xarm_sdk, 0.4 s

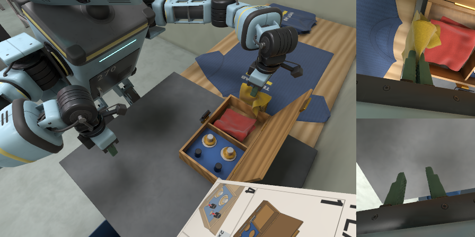R 383 -258 954, 0 0 -100, 100 -1 0, 36. L 636 218 979, -1 9 -100, 0 -100 -9, 3. Base. Camera 718 -310 1464, -38 44 -81, 77 63 -2
right.set_servo_cartesian([382.6, -258.4, 953.5, -179.9, -0.2, 89.2])
right.set_gripper_position(282)
left.set_servo_cartesian([636.0, 217.8, 979.0, -174.6, 0.4, 0.0])
left.set_gripper_position(26)
base.move(0.0, 0.0, 0.0)

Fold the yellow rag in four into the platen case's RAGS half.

right.set_servo_cartesian([382.6, -258.6, 953.5, -180.0, -0.3, 89.2])
left.set_servo_cartesian([638.9, 147.1, 930.5, -165.4, 0.3, 0.1])
left.set_gripper_position(0)
base.move(0.1, 0.0, 0.0)
